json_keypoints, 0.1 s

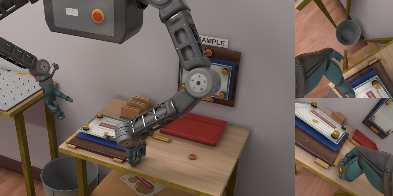R -37 -172 15, 0 0 -100, 100 -1 0, 16, tips 15 30 124, 24 62 125, 6 61 125, -10 40 62. L 89 240 94, 0 -87 -50, 0 -50 87, 96, tips 15 12 123, 24 -106 124, 6 -106 125, -10 -41 66. Base. Camera -1231 -764 1025, 80 36 -47, 42 -91 1
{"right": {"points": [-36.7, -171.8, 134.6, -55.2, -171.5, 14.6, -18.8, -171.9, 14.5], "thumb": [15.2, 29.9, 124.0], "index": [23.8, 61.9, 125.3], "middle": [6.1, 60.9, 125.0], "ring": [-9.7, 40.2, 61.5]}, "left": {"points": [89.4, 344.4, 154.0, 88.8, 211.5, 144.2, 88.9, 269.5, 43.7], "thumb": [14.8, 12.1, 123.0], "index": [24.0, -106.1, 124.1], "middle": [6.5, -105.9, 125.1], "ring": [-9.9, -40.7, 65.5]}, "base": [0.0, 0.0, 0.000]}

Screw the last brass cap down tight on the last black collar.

{"right": {"points": [-34.5, -171.3, 143.6, -45.6, -171.4, 23.6, -24.0, -171.0, 23.5], "thumb": [16.7, 40.9, 121.1], "index": [22.9, 57.1, 124.1], "middle": [5.6, 56.5, 123.3], "ring": [-9.7, 40.2, 58.5]}, "left": {"points": [89.4, 344.4, 154.3, 88.8, 211.5, 144.5, 88.9, 269.5, 44.1], "index": [24.0, -106.3, 124.6], "middle": [6.4, -106.0, 124.7], "ring": [-9.9, -40.5, 65.0]}, "base": [0.0, -0.1, 0.000]}
